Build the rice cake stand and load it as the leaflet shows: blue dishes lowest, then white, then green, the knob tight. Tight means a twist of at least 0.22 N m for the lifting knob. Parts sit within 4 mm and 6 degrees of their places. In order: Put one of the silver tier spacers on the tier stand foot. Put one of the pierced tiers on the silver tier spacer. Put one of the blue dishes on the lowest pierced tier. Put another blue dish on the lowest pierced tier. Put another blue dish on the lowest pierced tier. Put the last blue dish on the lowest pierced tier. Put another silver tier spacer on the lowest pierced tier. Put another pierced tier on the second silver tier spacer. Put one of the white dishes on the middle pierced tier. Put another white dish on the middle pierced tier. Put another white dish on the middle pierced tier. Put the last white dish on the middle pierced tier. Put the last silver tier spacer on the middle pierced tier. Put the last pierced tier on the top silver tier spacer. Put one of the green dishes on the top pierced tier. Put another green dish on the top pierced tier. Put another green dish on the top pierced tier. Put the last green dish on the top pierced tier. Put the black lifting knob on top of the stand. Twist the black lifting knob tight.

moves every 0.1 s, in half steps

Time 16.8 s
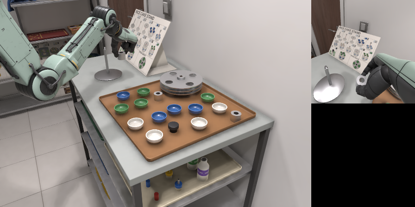C531 R456593534475591534577497564017t520530649i520580650m508554576r486551568e408576424

R440472578
R440472578
R440476578
R443478575
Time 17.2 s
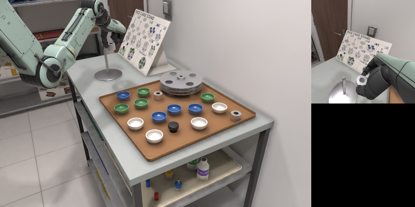C531 R442587552475591534577497564017t520530649i520580650m508554576r486551568e407572436

R450484565
R459492551
R474502534
R487508519
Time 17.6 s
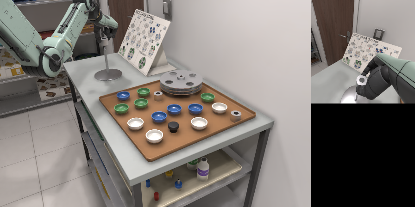C531 R433586564475591534577497564017t520530649i520580650m508554576r486551568e405568445

R495506507
hold
hold
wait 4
R500502500
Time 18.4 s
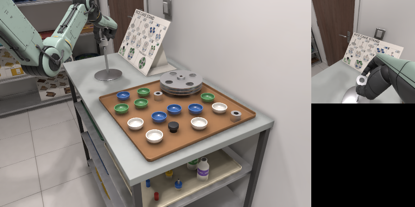C531 R433587565475590535577497564017t520530649i520580650m508554576r486551568e405568445

R502506499498500501500
R502510499
R502510499
R502510499
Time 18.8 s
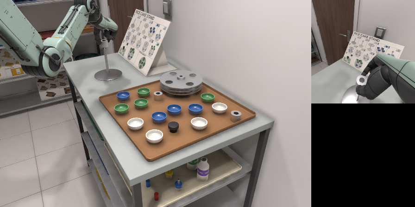C531 R433588565474591534577498564017t520530649i520580650m508554576r486551568e405569445

R502510499
R500510500
R500510500
R500510500
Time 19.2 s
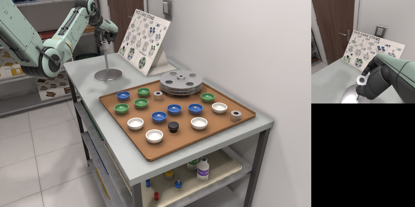C531 R433591565474591534577498564017t520530649i520580650m508554576r486551568e405569444

R499512498
R499512498
R500510500
R500506500
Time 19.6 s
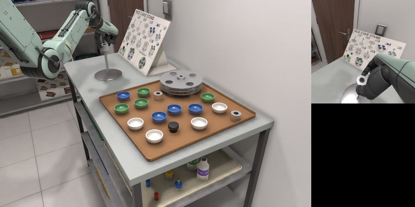C531 R433594564474591534577498564017t520530649i520580650m508554576r486551568e404569443

hold
hold
hold
hold
R502516499
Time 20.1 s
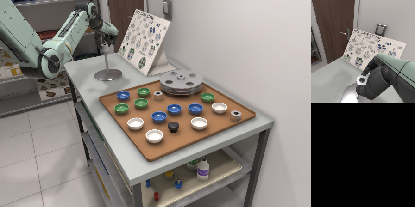C531 R433594565475590534577497564017t520530649i520580650m508554576r486551568e404569443

R500534500
R500550500
R500556500501500502500
R502562499
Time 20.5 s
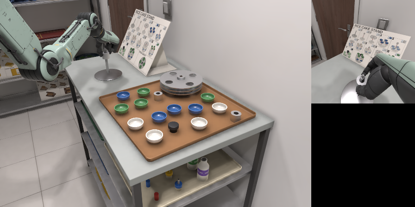C531 R433606565474590534577498564017t520530649i520580650m508554576r486551568e404570441

R499562498
R499560498
R499560498
R502552499
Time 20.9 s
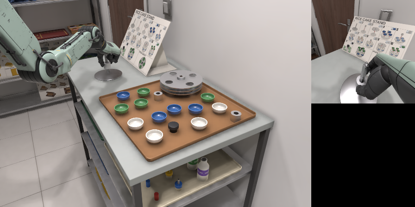C531 R433619564474590534577498564017t520530649i520580650m508554576r486551568e403571440

R502542499
R500528500
R500518500
R500508500
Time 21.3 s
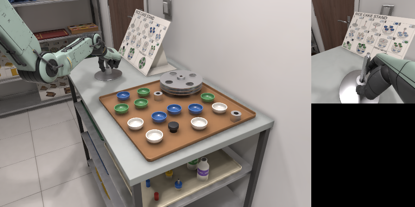C531 R433625564474590534577498564017t520530649i520580650m508554576r486551568e404571440

hold
hold
R499502498t500510498i501490498
Rt500503499i500497499
Rt500499500i500501500
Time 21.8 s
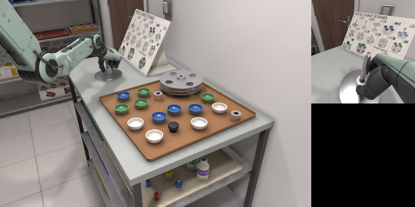C531 R433625564474590534577498564018t520530649i520581650m508554576r486551568e403571440

R500500500
Rt500499500i500501500
Rt500499500
Rt500497500i499503500
Rt500493500i499507500m500499504r500499503
Rt500497500i500505500m500499507r500498507
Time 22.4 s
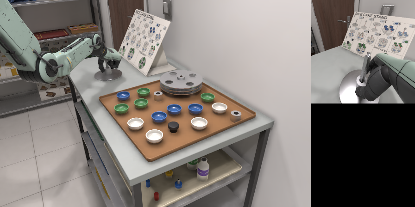C531 R433625564474590534577498564024t519526649i520585650m508554576r487551568e403571440

R502488499i500502500m500500507r500497508
R502474499t500497500i500503500m500500507r500498508
R516466492500502500500t500494500i500507500m500500507
R541468477t500490500i500510500m500498505r500500503
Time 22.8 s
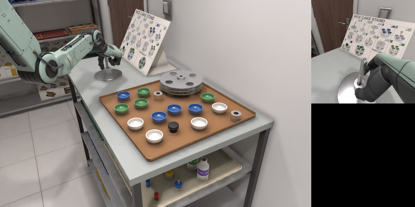C531 R436620563474590534577498563033t519520649i520592650m508553587r487548578e404571439

R565476465500502500500t500489500i500511500m500500504r500500502
R581482457500504500500t500488500i500511500
R587488452498506501500t500488500i500511500
R588490453t500489500i500511500
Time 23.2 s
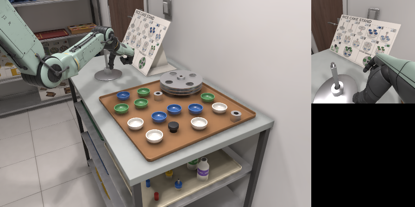C531 R451616555475590535579498561051t519508649i520604650m508553590r487548580e408573435

R588492453500504500500t500489500i500511500
R588490453500506500500t500489500i500511500
R587492452498506501500t500490500i500509500
R588492453498506501500t500494500
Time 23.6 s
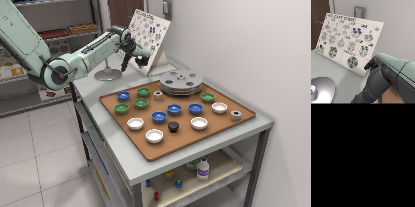C531 R473614543475590536581499558075t519492649i519620650m508553590r487548580e415572432

R587492452499506498500
R587492452499506498500
R588492453500508500500
R588490453500508500500
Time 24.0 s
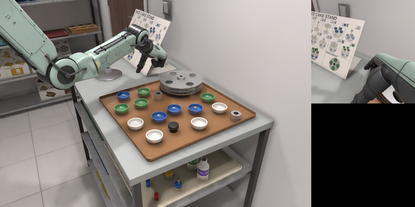C531 R493613533477590537584499554075t519491649i519619650m508553590r487548580e422571430

R587492452497506500500
R589492451497506500500
R586492453
R584494454500504500500
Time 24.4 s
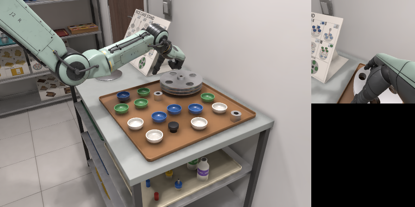C531 R512611522478590537586500551075t519491649i520619650m508553590r487548580e432567429

R575500459500506500500
R563504466
R545508476499502498500
R525512487
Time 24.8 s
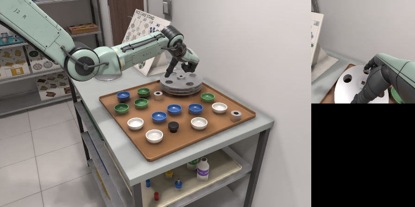C531 R524612515479590537587500549075t519491649i519619650m508553590r487548580e440563428

R511510494
R503504497
hold
hold
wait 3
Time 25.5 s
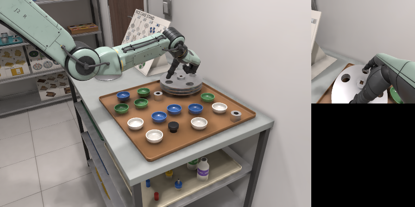C531 R525613515479591537587500549075t519491649i520619650m508553590r487548580e441563428

hold
R500502500
R501518502
R500532503
R500536503
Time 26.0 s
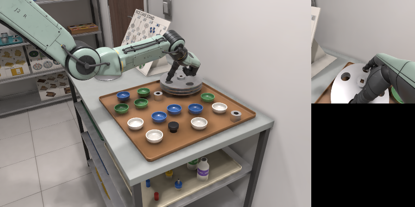C531 R525617515479591537587500549075t519491649i520619650m508553590r487548580e441562429

R498532501
R500520500
hold
hold
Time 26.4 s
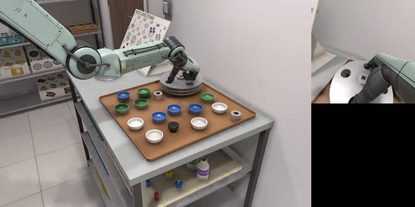C531 R525622516479591537587500549075t519491649i520619650m508553590r487548580e441562429

hold
Rt500501500
Rt500505500i500498500
Rt500508500i500494500
Rt500510499i500492499
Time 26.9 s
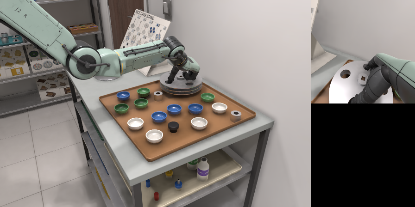C531 R525621516479591537587500549066t519498649i520613652m508553590r487548580e441562429

Rt500500501i500504499
Rt500509502i500494501m500499497r500500498
Rt501522502i501482503m500499496r500500496
Rt502535498i502467500
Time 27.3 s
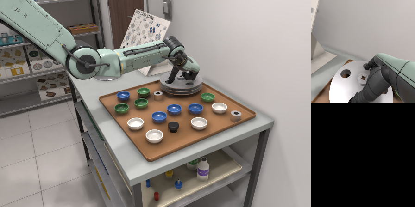C531 R525621515479591537587500549061t520502650i520613652m508552587r487548577e441562429

Rt501532498i502469500m500500496r500500496
Rm500500496r500500497
Rm500500496r500500497
Rt502530499m500500496r500501497
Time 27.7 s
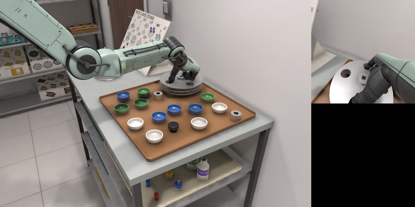C531 R525622515479591537587500549059t519503649i520611651m508552582r487548573e441562429

Rm500500496r500501497
hold
Rm500500497r500501497
hold
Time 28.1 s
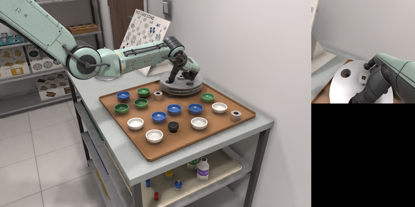C531 R525622516479591537587500549059t519503650i520611651m508552578r487550570e441562429

R498496501m500501498r500501498
Rr500501498
hold
hold
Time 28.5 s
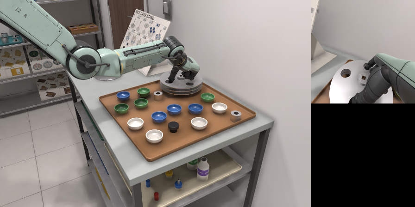C531 R525622516479591537587500549059t519503650i520611651m508553577r487551567e441562429

R500480500
R499456498500502500500
R500428500500504500500
R496408501500506500500
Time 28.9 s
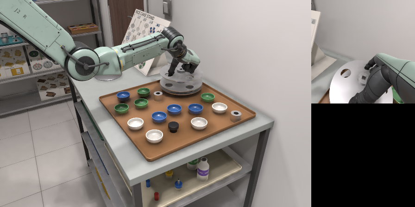C531 R525610516480591538588500547059t519503650i520611651m508553577r487551567e440563429

R485398507500508500500
R471402516500510500500
R449418529498510501500
R428438538498510501500
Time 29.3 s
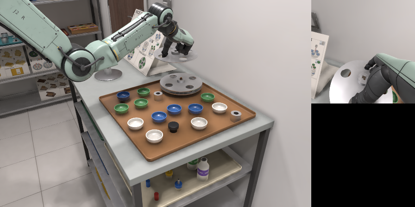C531 R517591520483591539592500540059t519503650i520611651m508553577r487551567e436565430

R413464548500510500500
R407484550500512500500
R404498550500512503500
R404500553501512502500
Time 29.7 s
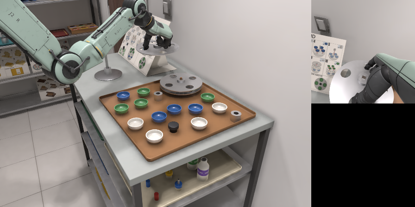C531 R497588531487591540595500530059t519503650i520611651m508553577r487551567e425568433

R405502552500512500500
R405502552500512500500
R404502550498512501500
R404502550498512501500
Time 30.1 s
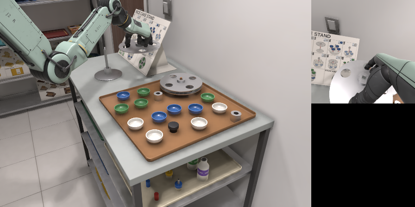C531 R476589542491591541598500521059t519503650i520611651m508553577r487551567e415570437

R407502550500512500500
R407502550500512500500
R404502550500510500500t503530499i501471500m500501499r500501500
R404502550500510500500
